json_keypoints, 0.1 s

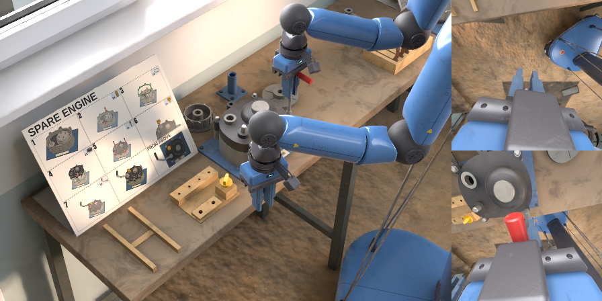R 453 -31 200, 0 0 -100, -53 -85 0, 10. L 441 355 187, 0 0 -100, -74 -67 0, 19. Base. Camera 245 1430 1402, 18 -70 -70, -97 -25 0
{"right": {"points": [453.4, -30.7, 320.1, 461.2, -18.4, 200.1, 445.7, -43.5, 200.1]}, "left": {"points": [440.9, 354.9, 306.7, 426.4, 342.1, 186.7, 454.9, 368.1, 186.7]}, "base": [0.0, 0.0, 0.000]}

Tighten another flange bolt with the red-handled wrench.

{"right": {"points": [453.0, -31.9, 319.8, 461.6, -27.1, 199.8, 444.3, -37.1, 199.8]}, "left": {"points": [441.0, 354.8, 306.8, 426.5, 342.0, 186.8, 455.0, 368.0, 186.8]}}
